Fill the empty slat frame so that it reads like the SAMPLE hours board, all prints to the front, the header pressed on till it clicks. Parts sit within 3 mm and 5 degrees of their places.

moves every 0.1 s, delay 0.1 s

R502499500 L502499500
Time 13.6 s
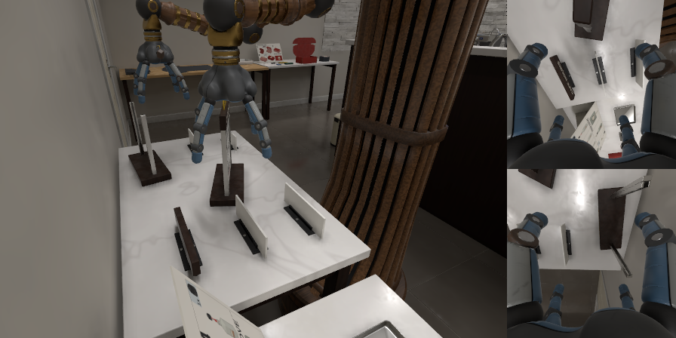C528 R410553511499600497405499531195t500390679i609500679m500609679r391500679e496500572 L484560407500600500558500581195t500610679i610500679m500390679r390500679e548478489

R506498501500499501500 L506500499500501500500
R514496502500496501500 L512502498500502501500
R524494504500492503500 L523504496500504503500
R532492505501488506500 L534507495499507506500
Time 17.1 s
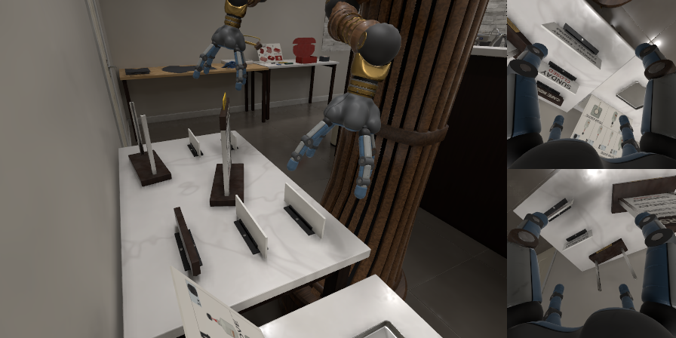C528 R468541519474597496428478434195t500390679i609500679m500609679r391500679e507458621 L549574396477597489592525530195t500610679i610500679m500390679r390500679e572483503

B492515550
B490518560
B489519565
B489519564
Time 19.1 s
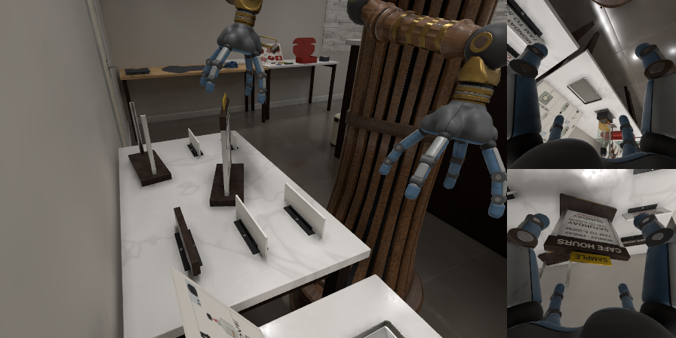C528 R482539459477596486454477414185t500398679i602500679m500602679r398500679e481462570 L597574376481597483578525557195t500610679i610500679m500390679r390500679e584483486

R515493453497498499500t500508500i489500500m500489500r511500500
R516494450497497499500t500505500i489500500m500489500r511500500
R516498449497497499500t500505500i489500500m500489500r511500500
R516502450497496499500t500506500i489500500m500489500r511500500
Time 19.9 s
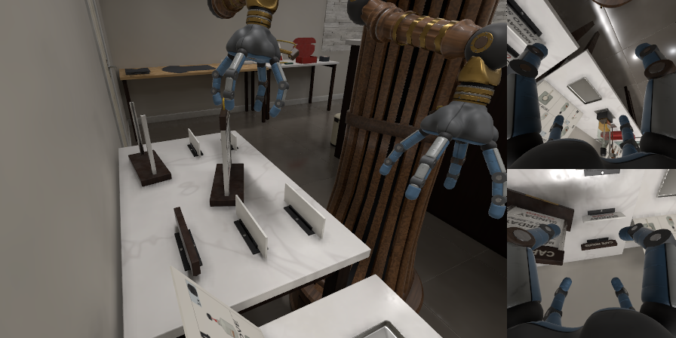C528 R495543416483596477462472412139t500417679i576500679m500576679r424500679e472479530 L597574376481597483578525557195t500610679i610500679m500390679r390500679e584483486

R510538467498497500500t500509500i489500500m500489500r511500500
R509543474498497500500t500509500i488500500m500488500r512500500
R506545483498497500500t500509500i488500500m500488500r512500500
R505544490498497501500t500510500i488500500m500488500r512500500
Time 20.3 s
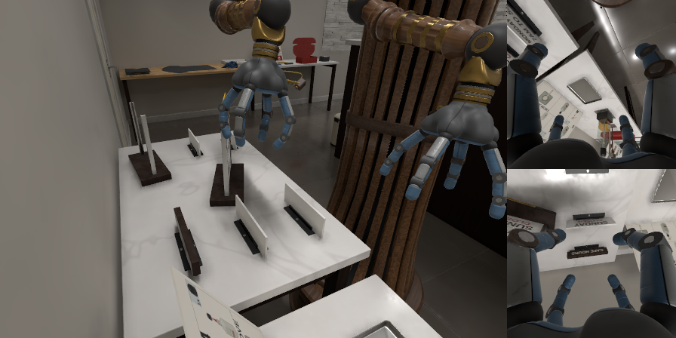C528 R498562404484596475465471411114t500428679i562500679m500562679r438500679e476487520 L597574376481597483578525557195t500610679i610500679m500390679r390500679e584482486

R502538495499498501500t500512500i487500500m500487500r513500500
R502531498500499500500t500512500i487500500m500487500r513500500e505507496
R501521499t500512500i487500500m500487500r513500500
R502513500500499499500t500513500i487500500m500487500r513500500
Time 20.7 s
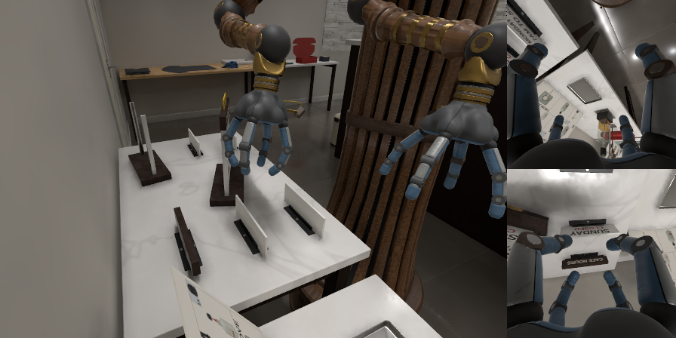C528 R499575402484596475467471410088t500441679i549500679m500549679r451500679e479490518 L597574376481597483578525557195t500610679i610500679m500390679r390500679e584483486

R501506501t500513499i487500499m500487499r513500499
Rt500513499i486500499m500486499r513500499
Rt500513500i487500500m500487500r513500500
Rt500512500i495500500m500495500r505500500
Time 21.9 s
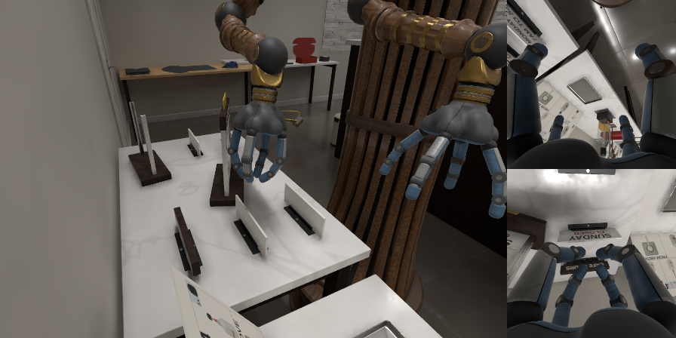C528 R498583400488597479467476409034t500471679i525500678m500525678r475500678e480492513 L597574376481597483578525557195t500610679i610500679m500390679r390500679e584483486

R495537485513500492500t500502501i501500501m500501501r498500501
R497540487514500492500t500499502r494500503e506503452
R499538492510500494500i511500505m500511505e508504461
R500533497505500497500e511506477
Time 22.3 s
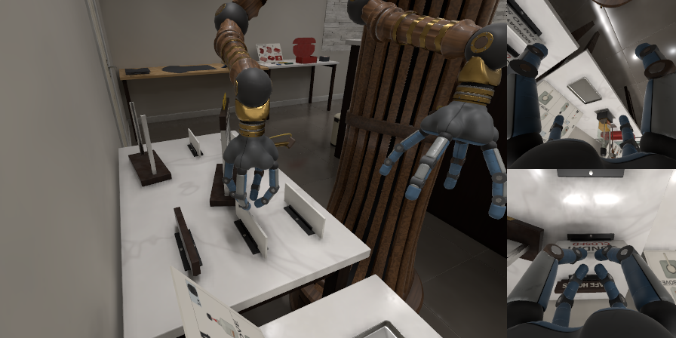C528 R496601395499600499465498406031t500474679i525500679m500525679r475500678e483494493 L597574376481597483578525557195t500610679i610500679m500390679r390500679e584483486

R501526501e510507489
R502518502
R501509501
R501503500
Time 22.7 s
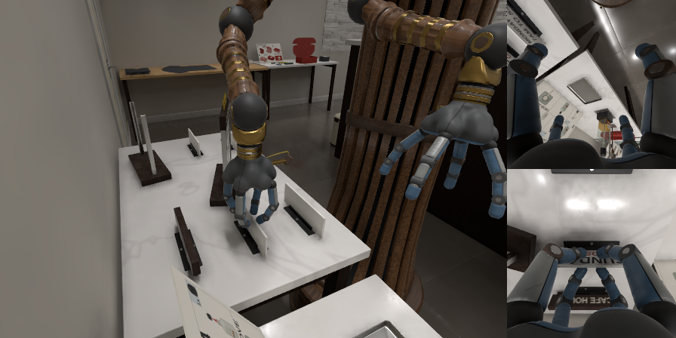C528 R496609396500600500465500406033t500474679i527500679m500527679r474500679e487497490 L597574376481597483578525557195t500610679i610500679m500390679r390500679e584482486

R501500500500500500500
hold
hold
Rt500505500i495500500m500495500r505500500
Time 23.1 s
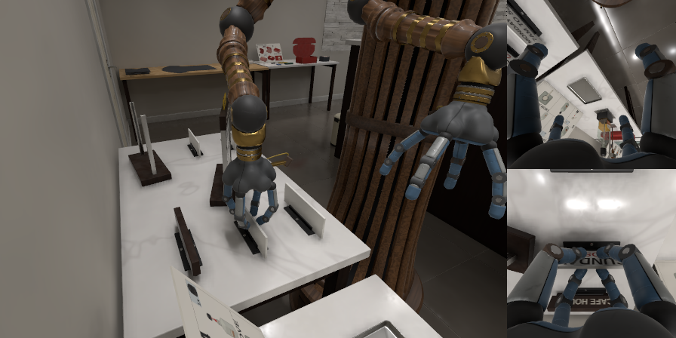C528 R496610395500600500465500406033t500474679i527500679m500527679r474500679e487497490 L597574376481597483578525557195t500610679i610500679m500390679r390500679e584482486

hold
Rt500505500i495500500m500495500r505500500
Rt500505500i495500500m500495500r505500500
Rt500505500i495500500m500495500r505500500
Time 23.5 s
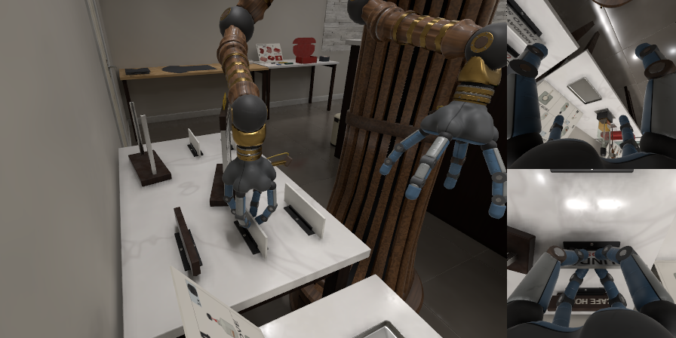C528 R496610396500600500465500406022t500480679i521500679m500521679r479500679e487497490 L597574376481597483578525557195t500610679i610500679m500390679r390500679e584482486

Rt500505500i495500500m500495500r505500500
Rt500505500i494500500m500494500r506500500
Rt500505500i494500500m500494500r506500500
Rt500500499i494500499m500499499r501500499
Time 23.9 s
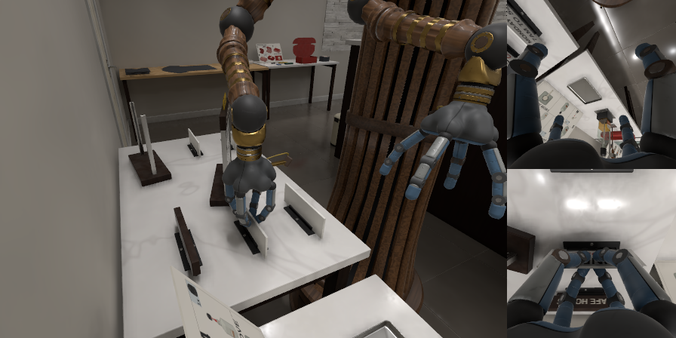C528 R496610396500600500465500406012t500485680i516500680m500517680r484500680e487497490 L597574376481597483578525557195t500610679i610500679m500390679r390500679e584482486

Rt500507496i491500494m500490494r510499494
Rt500517490i477501485m501475484r525499484
Rt500526483i466501474m501464473r536499473
R501494500t500526482i466502473m503464472r538498471
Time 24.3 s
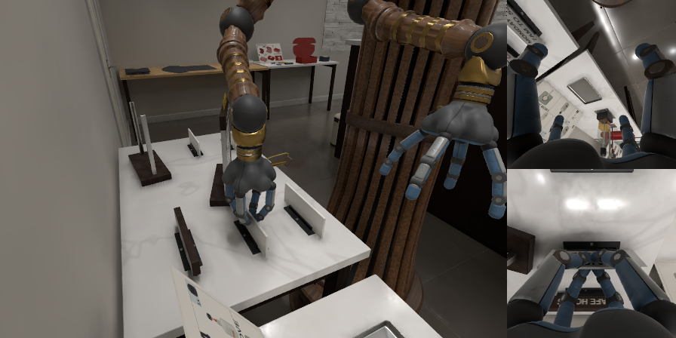C528 R496610396500600500465500406006t500488678i511498677m498513678r487502678e487497490 L597574376481597483578525557195t500610679i610500679m500390679r390500679e584482486

R501485500r536497472
R497474501499500501500t500524483i468503475r536496472
R491465502498500502500m503465473e485488513
R483460505494500504500r536495472e482485523
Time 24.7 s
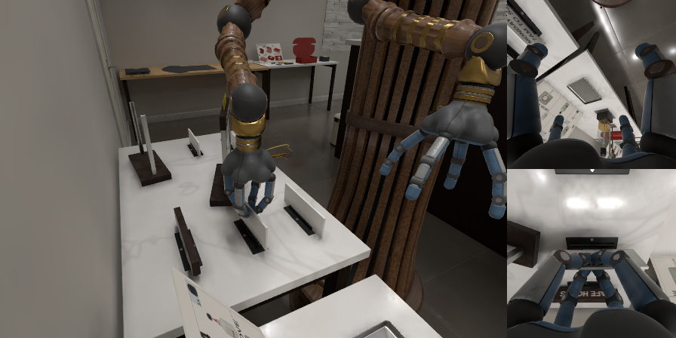C528 R494600396498600498465497406005t500488677i511498677m498513677r487502678e483494494 L597574376481597483578525557195t500610679i610500679m500390679r390500679e584483486

R476459508490499507500
R471459510488499509500
R470461512488499511500i468504475m504465473r536494472
R468462513490499510500
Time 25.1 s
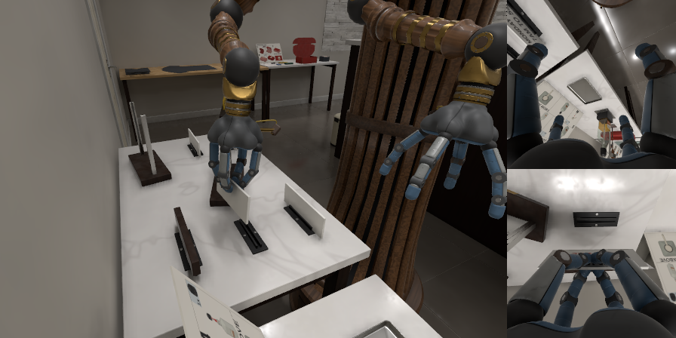C528 R481582399486597481468477408005t500488677i511498677m498513677r487502678e477488512 L597574376481597483578525557195t500610679i610500679m500390679r390500679e584482486

R466463514494499508500e486479529
R465464514498499505500e483475521
R465465515501500504500i468506475r536493472e484474517
R464465518502500503500e485473517
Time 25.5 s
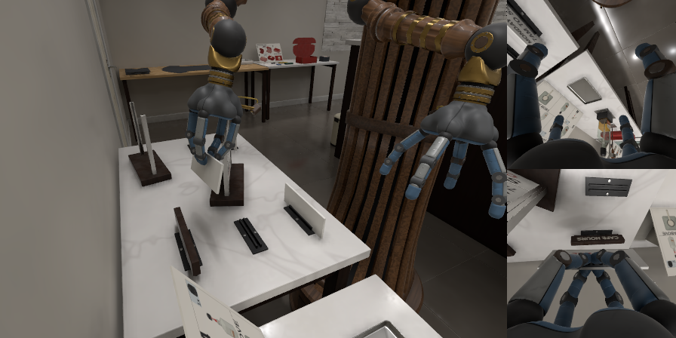C528 R467568405478594476471470409005t500488677i511498677m498513677r487502678e472481522 L597574376481597483578525557195t500610679i610500679m500390679r390500679e584483486

R463466520502499503500e486472518
R464468523502499502500e488473519
R464469524502500502500e489472518
R464470526503500503500t499524483m505465474r536492472
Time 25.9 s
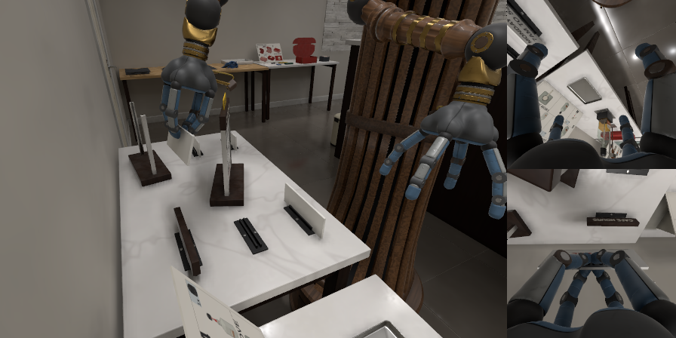C528 R448553415474594478473471408005t500488677i511498677m498513677r487502678e465466532 L597574376481597483578525557195t500610679i610500679m500390679r390500679e584483486

R464472527503499503500
R464474529503499503500t499524483i468507476r536491472
R464477532503499503500t499524483e497475522
R466479534503499502500t499525482i468508475e498475522
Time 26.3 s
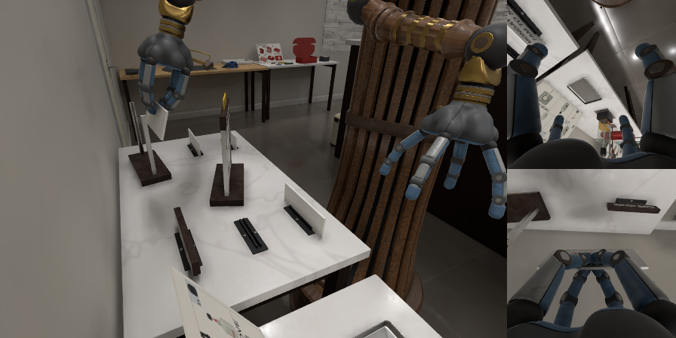C528 R432542428470594482476474406005t500488677i511498677m498512677r487502678e463455542 L597574376481597483578525557195t500610679i610500679m500390679r390500679e584483486

R466481536503500502500t499525482e500477523
R467483538503500502500t499525482m506465473r536490471e503480524
R468486540503500502500t499525482e504481523
R469489541504499502500t499525482e505482522
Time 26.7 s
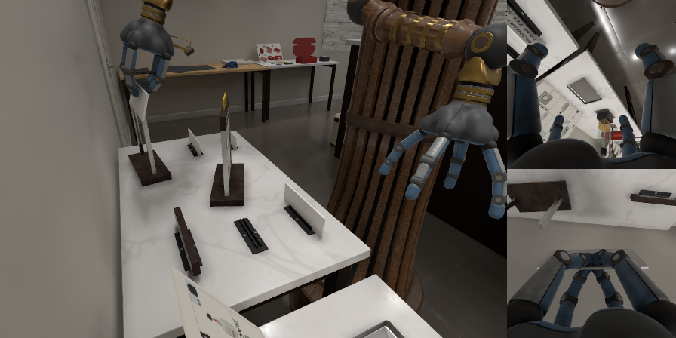C528 R416535445468594486477478405005t500488677i511498677m498512677r487502678e464445553 L597574376481597483578525557195t500610679i610500679m500390679r390500679e584483486

R471492543504499502500t498525482i468509475e506484521
R472495545505500499500t498525482r536489471e505485517
R474499546506500493500t498525482e503486512
R475501545506500489500t498525482e499487504
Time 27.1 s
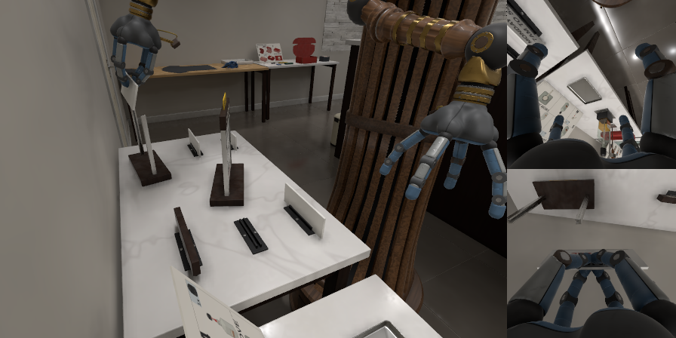C528 R403533464471595492478485404005t500488677i511498677m498512677r487502678e466439561 L597574376481597483578525557195t500610679i610500679m500390679r390500679e584483486

R477504546506499486500t498525482m507466473r536488471e497490499
R480507545505499485500t498525482i469510475e496495495
R484510543503500485500t498525482e497503493
R488512538502500489500t498525482e498507494
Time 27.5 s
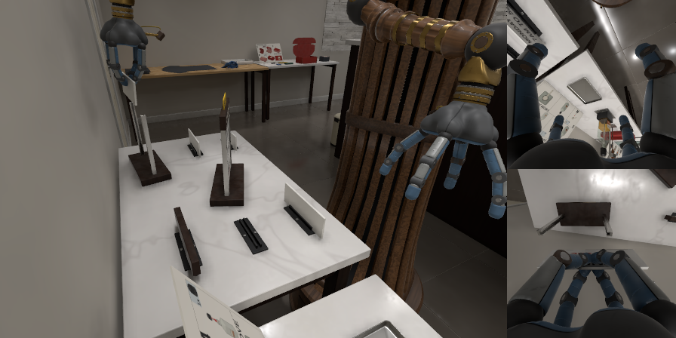C528 R395537482490600498477496403005t500488677i511498677m498512677r487502678e465436561 L597574376481597483578525557195t500610679i610500679m500390679r390500679e584483485

R492512531502500494500t498525482r536487471
R496510521501500497500t498525482i469511476
R499508511t498525482
R501505505501500500500t498525482
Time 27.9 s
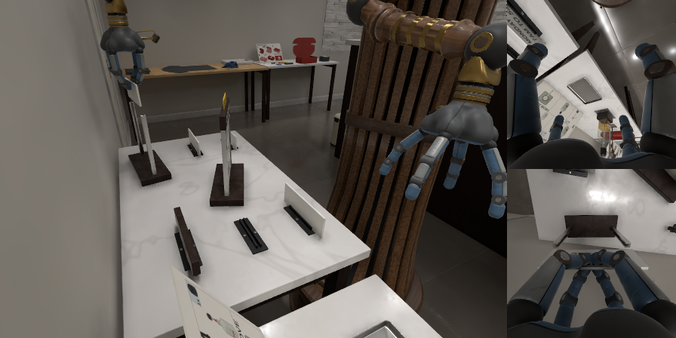C528 R391543494500600499477499403005t500488677i511499677m498512677r487502678e466439561 L597574376481597483578525557195t500610679i610500679m500390679r390500679e584483485

Rt498525482m508466474
R502499500t498525482r536486471
Rt498525482
Rt498525482i469512476
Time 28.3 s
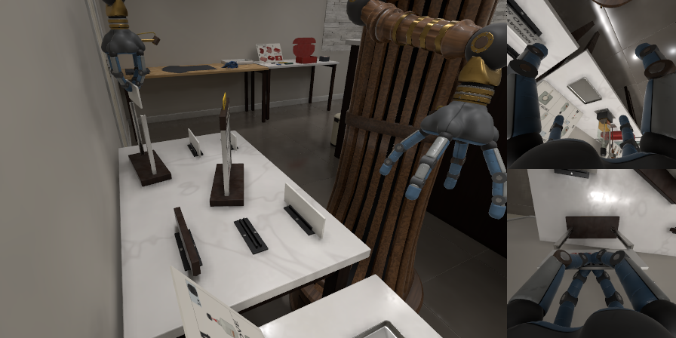C528 R392544495500600500477500403005t500488677i511499677m498512677r487502678e466440560 L597574376481597483578525557195t500610679i610500679m500390679r390500679e584483485

Rt498525482
Rt498525482r536485471
R502500499499500500500t498525482
R502503498497501499500t497525482
R502506498497501499500t497525482i469513476m509466474
R502506499t497525482
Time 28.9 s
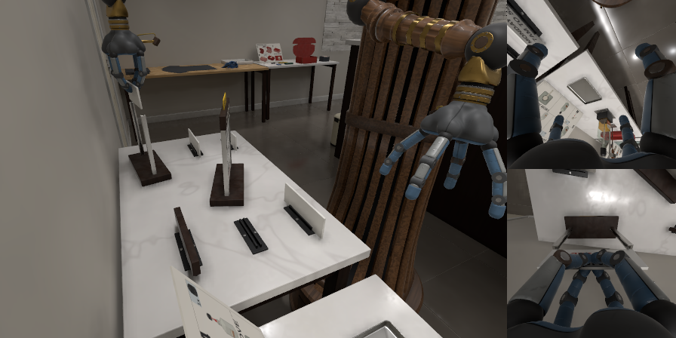C528 R392545494501600498476498403005t500488677i511499677m498512677r487502678e466442560 L597574376481597483578525557195t500610679i610500679m500390679r390500679e584483485

R502505500t497525482
R502504500t497525482r536484470
R502502501t497525482
R501500502t497525482
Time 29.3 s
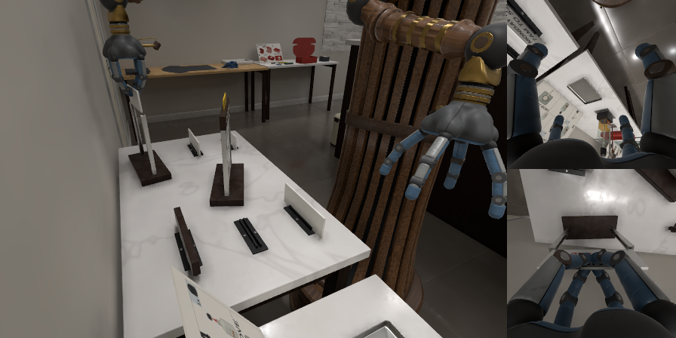C528 R392548494502600497476497403005t500488677i511499677m498512677r487502678e467443560 L597574376481597483578525557195t500610679i610500679m500390679r390500679e584483485

R501500502500500501500t497525482i469514476
R502501500502500502500t497525482r536483470
R502502500503500502500t497525481m510466473
R502503499503500502500t497525482
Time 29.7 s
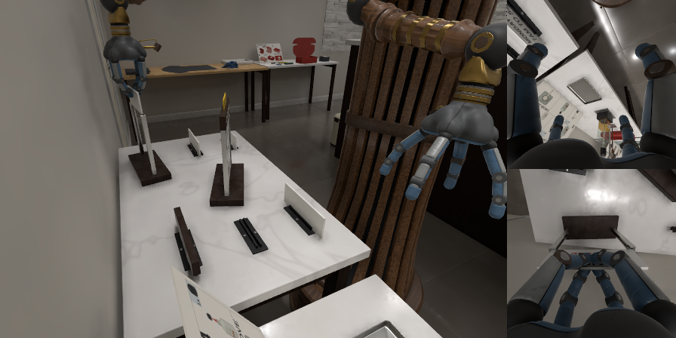C528 R392549494500600498477498403005t500488677i511499677m498512677r487502678e467444560 L597574376481597483578525557195t500610679i610500679m500390679r390500679e584483485

R502505499t497525482e496499493
R502508499t497525482e497503493
R502507499t497525482i469515476r536482470
Rt497525482
